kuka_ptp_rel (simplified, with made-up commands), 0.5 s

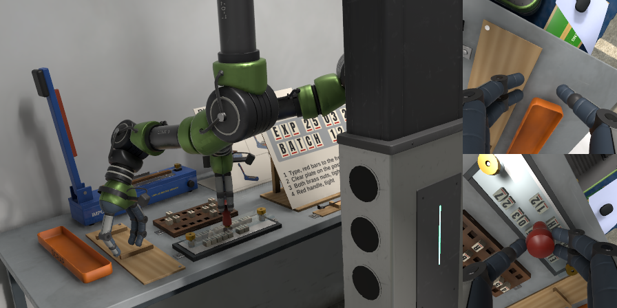R joints -51 7 73 -40 -76 -90, 403 70 92, -1 1 -100, -86 51 1, 29, tips 0 -24 145, 12 23 146, -12 22 146. L joints 14 -7 88 -39 -88 -80, 372 364 88, -1 -1 -100, -35 94 0, 40, tips 0 29 146, 12 -27 146, -12 -28 147. Torso joints 841. Base. Camera -720 778 605, 80 -53 -28, -57 -82 -9

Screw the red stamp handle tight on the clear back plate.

R: PTP_REL {A1 5.01, A2 11.02, A3 -15.94, A4 21.60, A5 -23.34, A6 49.19}
R: GRIP(14.4)
R: SET_thumb({thumb_x 0.0, thumb_y -1.1, thumb_z 0.5})
L: GRIP(39.8)
